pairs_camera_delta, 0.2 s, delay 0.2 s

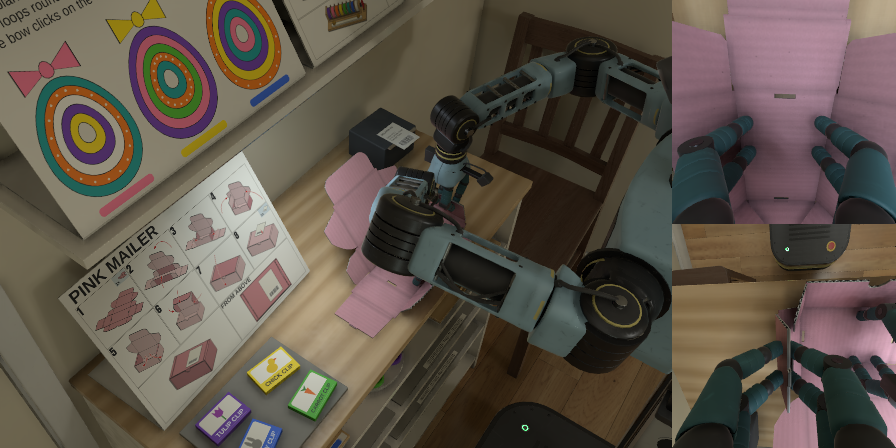R 225 -48 1370, 5 63 77, -62 63 -48, 0, tips 19 -7 129, 19 5 130, -19 5 131, -19 -7 130. L 140 84 1357, 1 68 73, -80 -43 41, 63, tips 19 39 131, 19 -40 131, -19 -39 131, -19 40 131. Base. Camera 1066, -1 -68 -73

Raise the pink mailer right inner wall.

R: position x=-14 y=+6 z=-18 rotation rx=+1.0 ry=+0.8 rz=-0.7 thumb thumb_x=+0 thumb_y=+27 thumb_z=-17 index index_x=+0 index_y=-38 index_z=-34 middle middle_x=+0 middle_y=-40 middle_z=-37 ring ring_x=+0 ring_y=+40 ring_z=-35 | L: position x=-1 y=+7 z=+5 rotation rx=-0.2 ry=+0.0 rz=+0.1 grip=-2 thumb thumb_x=-1 thumb_y=-2 thumb_z=+1 index index_x=+0 index_y=+1 index_z=+0 middle middle_x=+0 middle_y=+0 middle_z=+1 ring ring_x=+0 ring_y=+1 ring_z=+1 | base forward=+0 left=+0 turn_left=+0.0
